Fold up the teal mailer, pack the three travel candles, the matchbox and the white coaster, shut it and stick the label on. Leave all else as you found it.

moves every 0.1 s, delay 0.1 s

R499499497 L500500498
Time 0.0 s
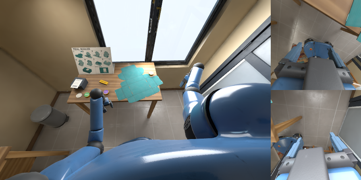C556 R626683388500600500595500530094e586617316 L436683325500600500595500530094e443650246

R500496498 L500498499
R499489497e500479510 L500491499e498487511
R499483496e500471510 L501483499e498479511
R499479496e500467510 L501480498e498476511
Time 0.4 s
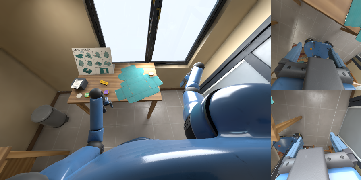C556 R626682388500600500595500530094e586618315 L436682325500600500595500530094e443652246

R499481496e500467511 L500482498e498477510
R499487497e500471511 L500488499e498481510
hold
hold
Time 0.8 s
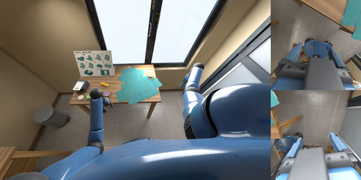C556 R626683388500600500595500530094e586618316 L436683325500600500595500530094e443651246

hold
hold
hold
R483503489500500500491 L501508494500500499481
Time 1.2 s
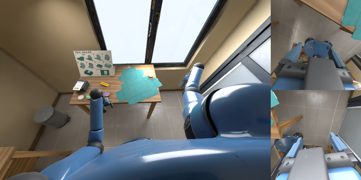C556 R626683388500600500595500530094e586617315 L436683325500600500595500530094e443650246

R467507482500500501500 L502516490501500498500
R459510478500500501483 L501519488501500498464
R456509476 L501519485500500498500
R453511474499500501474 L503520483500500498473
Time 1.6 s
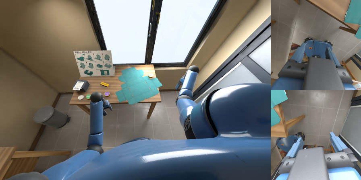C556 R612686381500600500595500530087e578629308 L437690321503600500595497530064e443652241

R453511474499500502500 L504520483501500498500
R453512474499500502491 L504520483501500498491
R453512474 L504520483501500498500
R453511474499500502492 L504520483500500498500
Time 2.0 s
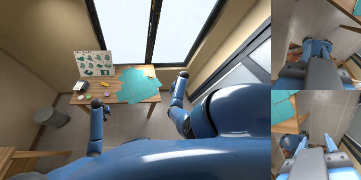C556 R591691370498600499595502530059e565642295 L438698314506600501595494530036e443653232

R453511474 L503520484500500498500
R453511475500500501494 L502516488501500498500
R453511475500500502500
R454511475499500502491
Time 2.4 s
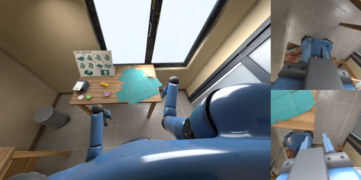C556 R569695359497600499595503530045e555649281 L439706308509600502595491530036e444654225

R454511475 L501500499
R454511475499500501500
R454511475499500502500
R454511476
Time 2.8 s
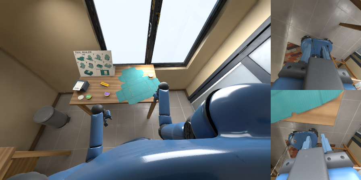C556 R548700349495600497595505530036e549653269 L439706308509600502595491530036e444654225

R454511476500500502500
R454511475
R453511475500500502500
R464509481
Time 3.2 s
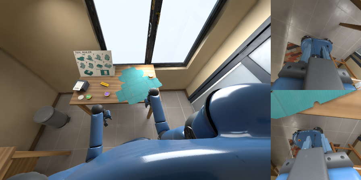C556 R528705338494600497595507530036e547654259 L439706308509600502595491530036e444654225

R484504491
R497501497499500501500
hold
hold
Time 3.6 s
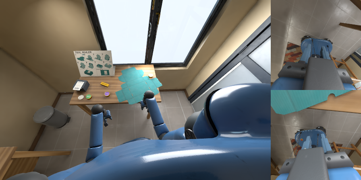C556 R521706335493600496595508530036e547654256 L439706308509600502595491530036e444654225

hold
hold
L500501498
R501501498
L501501498
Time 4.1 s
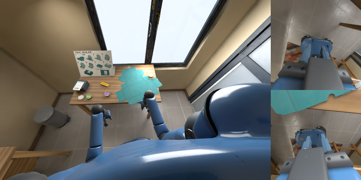C556 R521706335492600496595508530036e547654256 L439706308509600502595491530036e444654225

hold
hold
hold
L500501499 B503494501
B507485504
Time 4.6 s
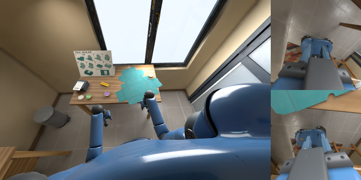C556 R521706334492600496595508530036e547654256 L439706308509600502595491530036e444654224

B512474507
B516465508
B521456510
B524450512
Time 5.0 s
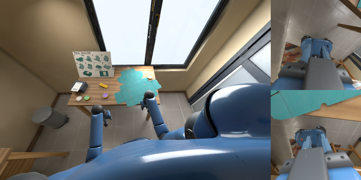C556 R521706335493600497595508530036e548654257 L440706309509600502595491530036e445654225

B526446514
B525444514
B525443514
B527444514
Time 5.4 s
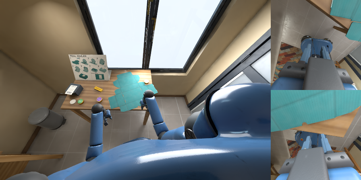C555 R519706340492600497595508530036e544654266 L437705314508600503595491530036e441654235

B527448513
B524453511
B519460510
B514468508
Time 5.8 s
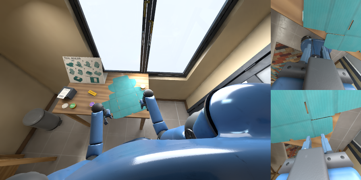C556 R519707339492600496595509530036e544654263 L437707312509600501595491530036e442654231

B510478506
B505488503
hold
hold
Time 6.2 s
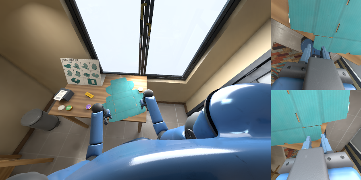C555 R518707340492600496595509530036e543654265 L437706313508600502595492530036e441654233

hold
R500499499
hold
hold
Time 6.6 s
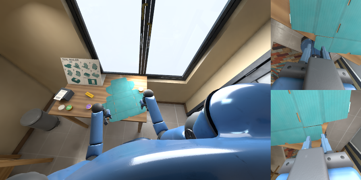C555 R519706340492600496595508530036e545654266 L438706314509600502595491530036e443654234

hold
hold
hold
hold
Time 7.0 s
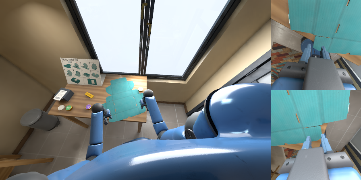C555 R519707340492600496595509530036e544654265 L438706313509600502595491530036e442654233

R503508504501500500500 L503509504
R506516507 L506517507501500500500
R504517505501500501500 L504517506
R501514502 L501514502
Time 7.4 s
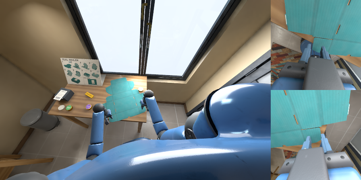C555 R520710342492600497595508530036e544654266 L439710315509600502595491530036e442654234

R500509499 L500509500
R499505499 L500505499
R496502499 L503502501
R494500498 L507500502
